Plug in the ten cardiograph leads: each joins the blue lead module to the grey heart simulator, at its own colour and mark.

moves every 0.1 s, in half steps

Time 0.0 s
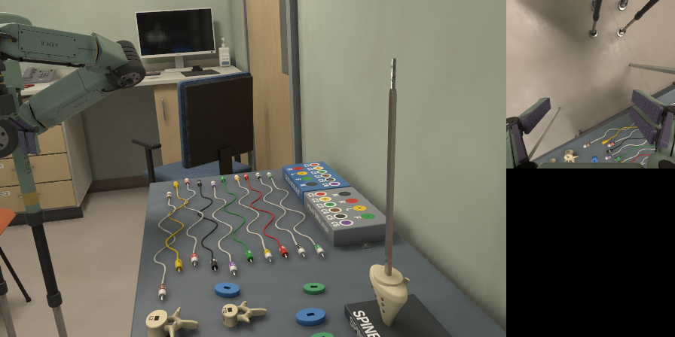C518 R370561474500600500540500592120e415522549

hold
B501499502
B503495506
B505489512
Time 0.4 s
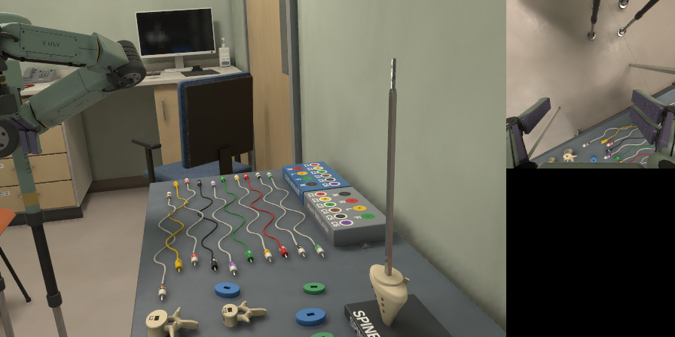C518 R372561474500600500539500592120e415522549

B508484518
B510479523
B513474529
B515470534
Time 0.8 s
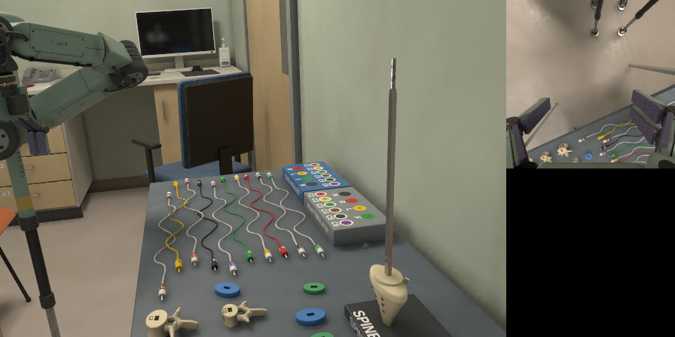C518 R379561470500600500532500595120e417522549

B517467538
B518465540
B520462544
B521460546
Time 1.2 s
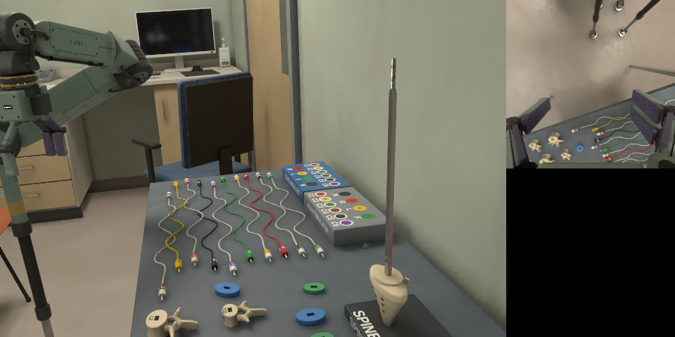C518 R392561465500600500519500598120e419522549

B522459548
B522458548
B522459548
B522460547
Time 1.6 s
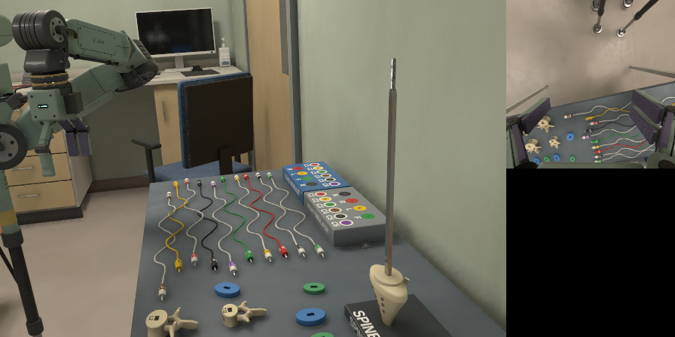C518 R408561462500600500505500600120e423523548

B520462544
B519464541
B518466540
B516469535
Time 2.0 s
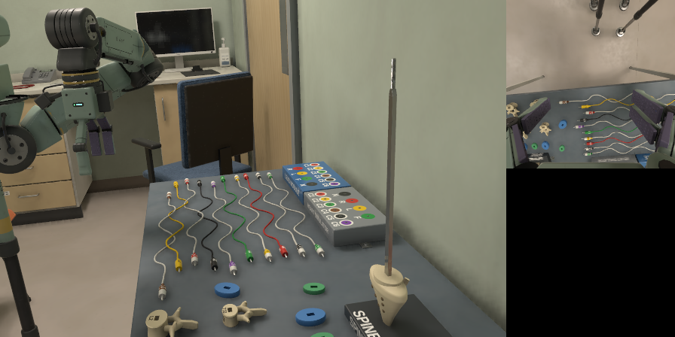C518 R422561461500600500492500600120e426523549

B513474530
B511478525
B509483520
B506488514
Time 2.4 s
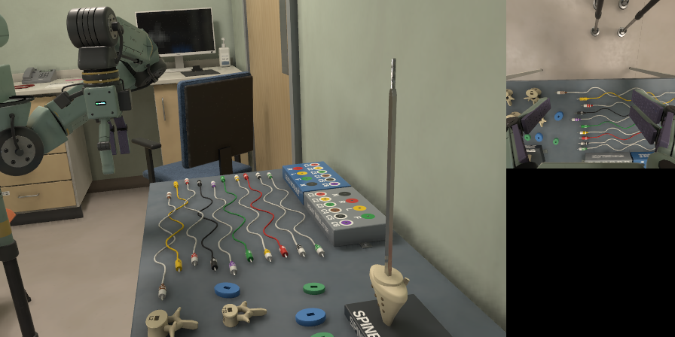C518 R430561462500600500485500599120e427523549

B503493509
hold
hold
R502500500498490513460
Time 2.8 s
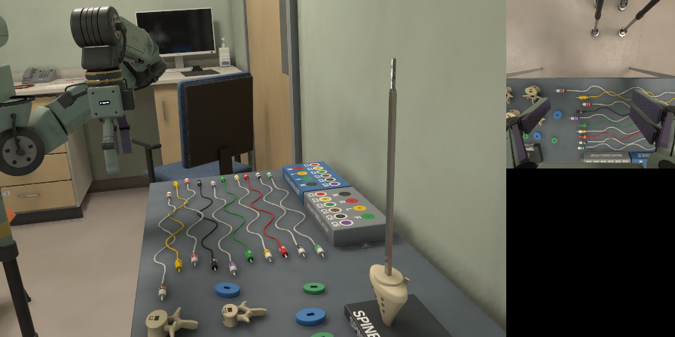C518 R431561462499600500483500599120e427522550

R502500500498478523460
R504500499498474529460
R504500501498476529460
R506502501500476529460
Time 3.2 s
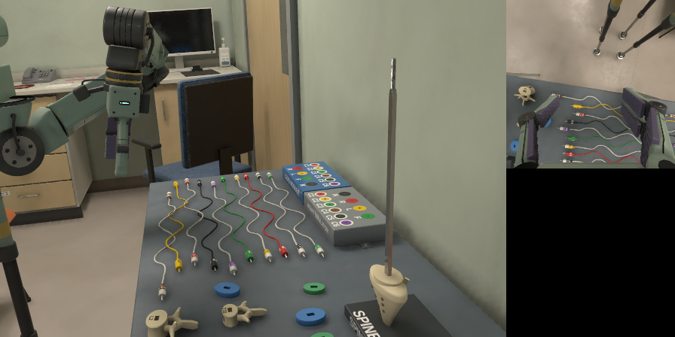C518 R431561462478597496466496594094e429525550

R506502499500476529460
R506502499500478529460
R506502499500478529460
R508502498500478531460
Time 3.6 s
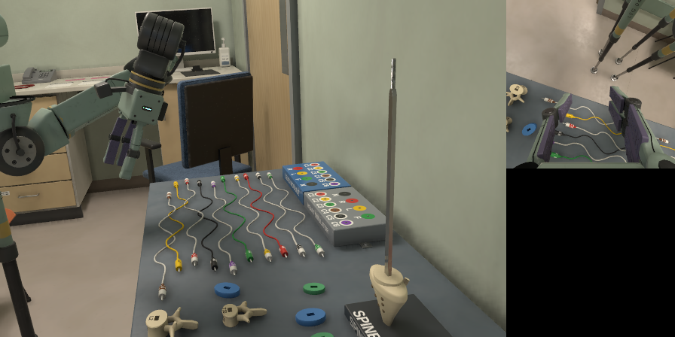C518 R433561462458590491451486586058e430529550

R508504498500478531460
R508504498500478531468
R510504498500478531500e503518505
R510504498500480531500
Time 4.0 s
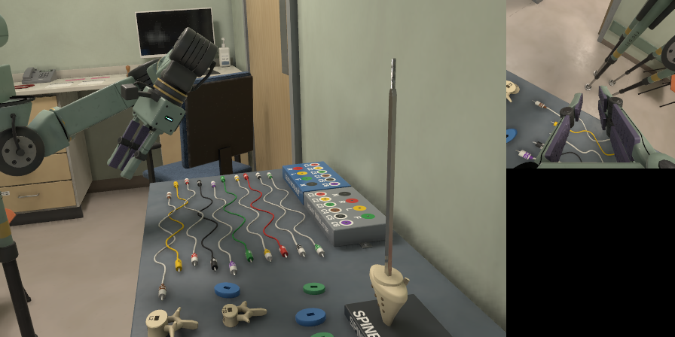C518 R435562461440578482443473577022e432534551

R510504498500480531500
R509504496500480531500
R509504496500480531500
R512506498500480533500
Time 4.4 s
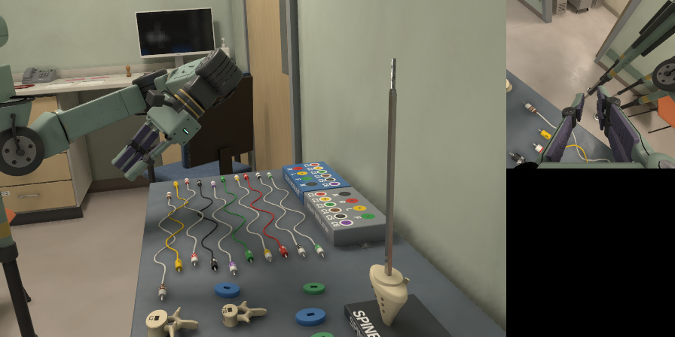C518 R437563461427562472440459568021e433540552

R514506497500482533500
R511506496500482531500
R511506496500480531500e498528511
R514506497498480531500e495528513
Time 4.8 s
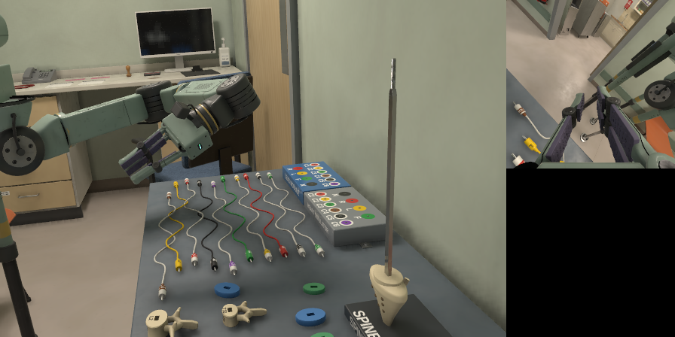C518 R440564460419543461442445560021e433547554

R515506495498482531500e496530511
R515506495498482533500
R513506493500480533500
R515508495500480533500
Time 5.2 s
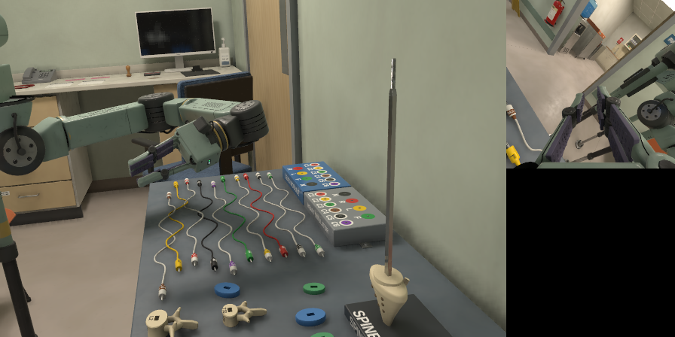C518 R443566459417522449449431552021e433554556

R517508495498480531500
R519508492498480531500
R519510492498478531500e485532517
R521510492498478531500e482528520
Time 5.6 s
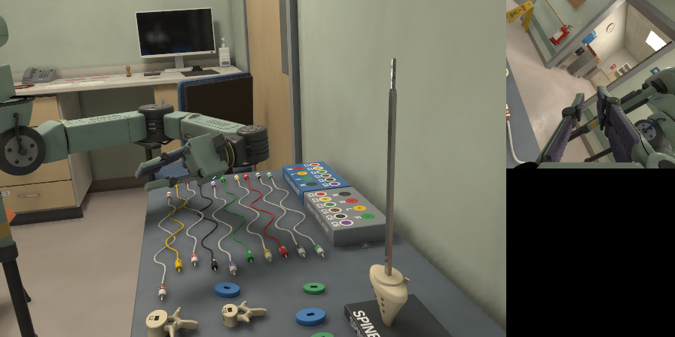C518 R447568457423503436459421546021e430562559

R521508492498478531500
R523508491500478529500
R523510491500476529500
R523512491500476529500
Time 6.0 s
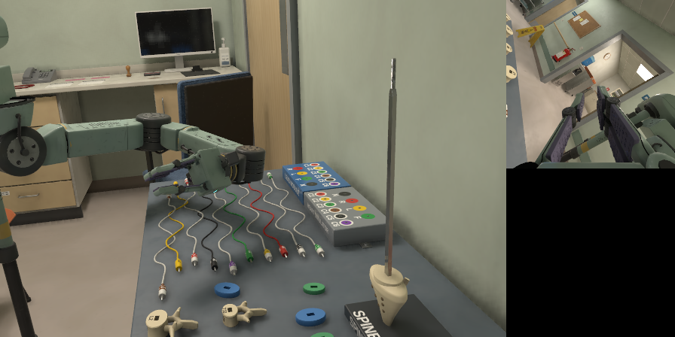C518 R452570455437486424471413540021e426569563

R525510491502474528500
R527510491504474528500
R528510488503474526500e475512519
R528512488503472526500e473512520
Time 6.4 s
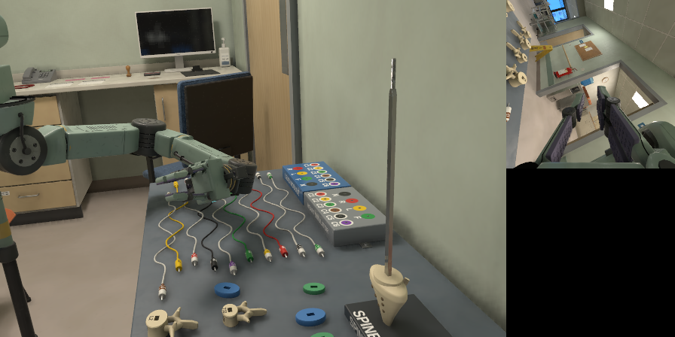C518 R458572452456477413482407534021e421573567

R529512490505472525500e473510520
R528514488507472525500e473508520
R530512488507472525500e477504517
R531512490507472523500
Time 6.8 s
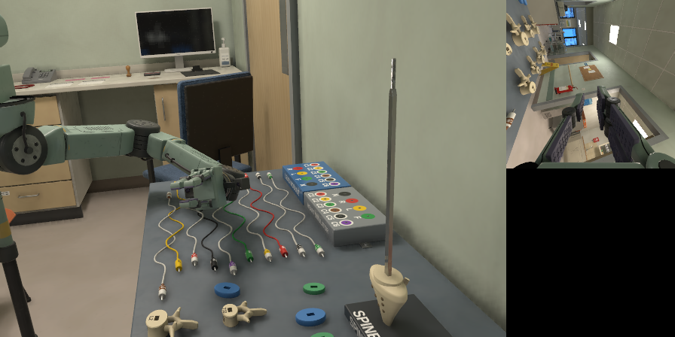C518 R465575450480475405494404527021e415575571

R531514490509472525500
R529512490511474524500
R527512491511474524500
R527514491511472524500
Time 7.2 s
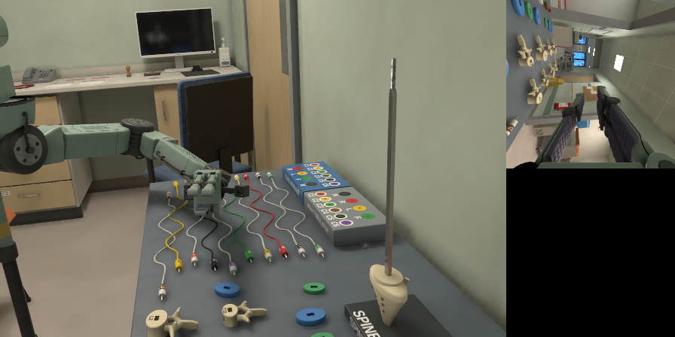C518 R471578448504481402508402520021e411575575

R527512491511474524500
R527512493513474524500
R525512493513474524500
R521512494511474524500
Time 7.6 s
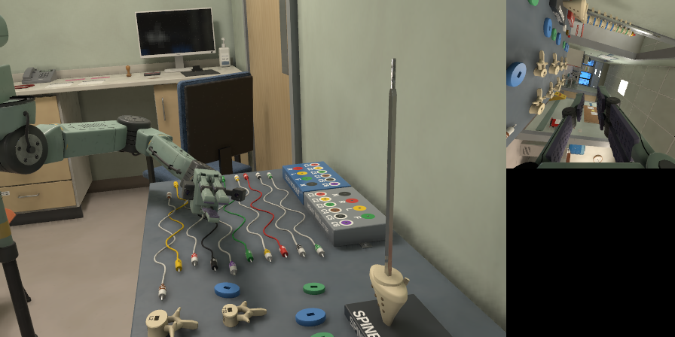C518 R477580446525492404523404514021e408573577

R519512494511474526500
R520512496513474526500
R518512498513474524500
R516512499513474524500
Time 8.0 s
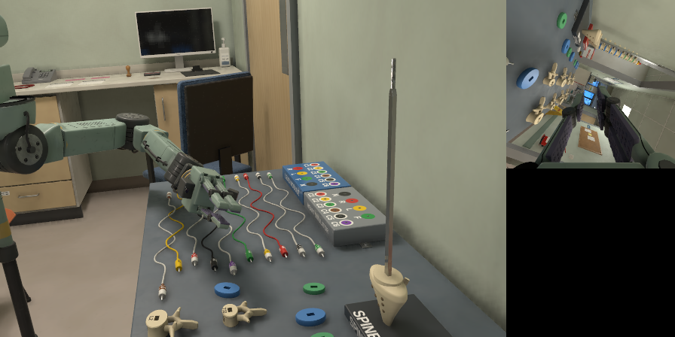C518 R481583445544508410538408511021e408571577

R514510499513474526500
R510512500513476526500
R508512500513476524500
R507510503513476524500
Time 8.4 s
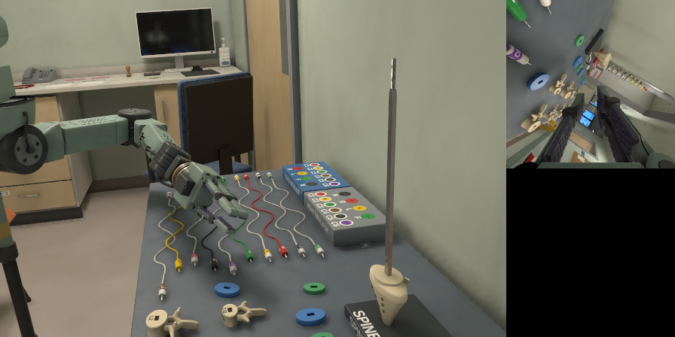C518 R483586445556526421553416511021e411567576

R505510505513476526500
R501510506515476525500e527460484
R499510506515478524500
R499506504511486514500
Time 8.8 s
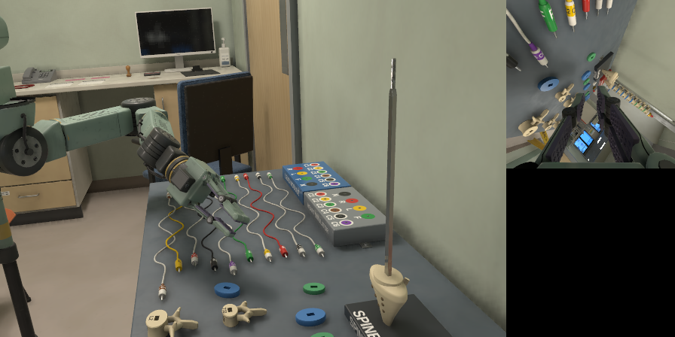C518 R483588446562544435565425513021e416559572

hold
R500500500
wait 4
R502500500
hold
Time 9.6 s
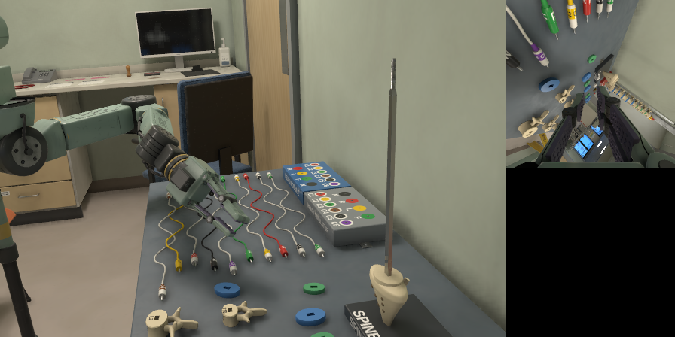C518 R483588446563545436566426512021e417557572

hold
hold
R497504507506490511500
R494508511513482524500
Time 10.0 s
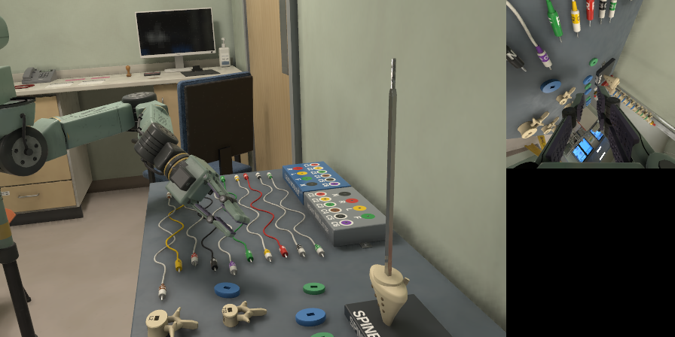C518 R483588447563550440569429513021e418555571

R490510512518480527500
R488510513520480527500
R487510515518482527500
R485508517518484529500
